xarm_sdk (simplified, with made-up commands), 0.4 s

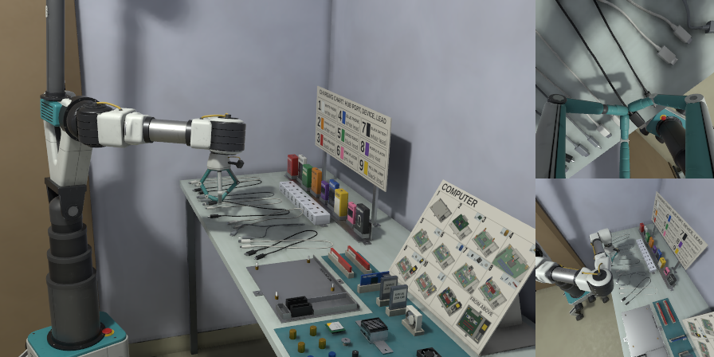R 483 -175 18, 0 0 -100, -100 1 0, 2, tips 0 -1 167, 11 6 168, -9 5 167. Base. Camera -619 -1906 796, 57 76 -31, 80 -60 1
arm.set_servo_cartesian([482.9, -175.0, 17.7, -179.9, -0.3, -90.7])
arm.set_gripper_position(12)
arm.move_thumb(0.0, -0.8, 167.2)
arm.move_index(10.5, 6.4, 167.9)
arm.move_middle(-8.6, 4.6, 166.7)
base.move(0.0, 0.0, 0.0)

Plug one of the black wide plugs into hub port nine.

arm.set_servo_cartesian([519.1, -209.7, 65.4, -172.7, -3.1, -90.8])
arm.set_gripper_position(0)
arm.move_thumb(0.0, 0.5, 166.5)
arm.move_index(7.3, 3.6, 166.2)
arm.move_middle(-6.7, 3.9, 165.6)
base.move(-0.1, 0.0, 0.0)
